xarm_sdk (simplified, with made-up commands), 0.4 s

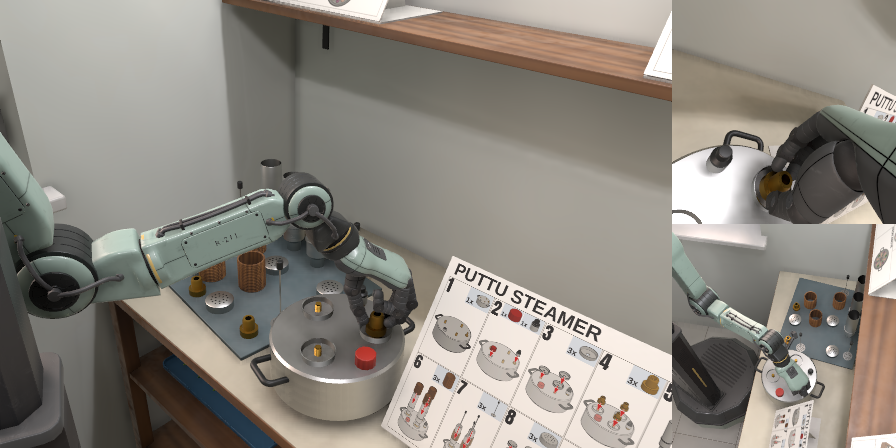R 49 -591 137, -1 0 -100, -27 -96 0, 23, tips 19 35 149, 31 77 150, 8 77 149, -13 50 74. Base. Camera -641 -213 752, 80 -35 -49, -38 -92 3
arm.set_servo_cartesian([49.4, -591.0, 137.4, 180.0, 0.4, -15.6])
arm.set_gripper_position(172)
arm.move_thumb(18.9, 34.9, 148.7)
arm.move_index(31.1, 77.1, 149.7)
arm.move_middle(7.9, 77.4, 149.4)
arm.move_ring(-13.3, 50.2, 74.2)
base.move(0.0, 0.0, 0.0)

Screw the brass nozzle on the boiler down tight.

arm.set_servo_cartesian([48.0, -591.1, 137.4, 180.1, -0.1, 12.3])
arm.set_gripper_position(169)
arm.move_thumb(19.2, 34.9, 148.7)
arm.move_index(31.1, 76.3, 149.7)
arm.move_middle(8.0, 77.6, 149.4)
arm.move_ring(-13.3, 48.1, 79.2)
